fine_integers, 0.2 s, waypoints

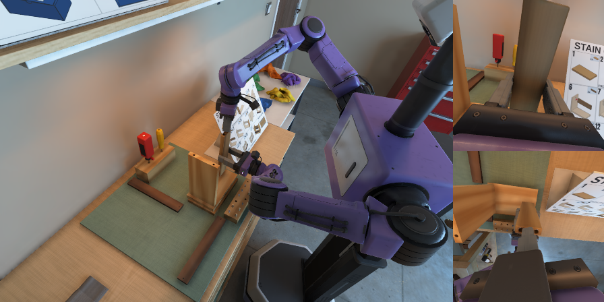R 495 -161 309, 0 0 -100, -2 -100 0, 0. L 490 -159 173, 95 -33 1, -33 -95 0, 55. Base. Camera 425 537 874, 6 -71 -70, -98 -17 9
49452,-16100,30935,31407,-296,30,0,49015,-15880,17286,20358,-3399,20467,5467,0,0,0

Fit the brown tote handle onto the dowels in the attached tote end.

49988,-16322,29123,31411,-300,1,0,49248,-15901,16385,20457,-3410,20366,4458,1,0,-4
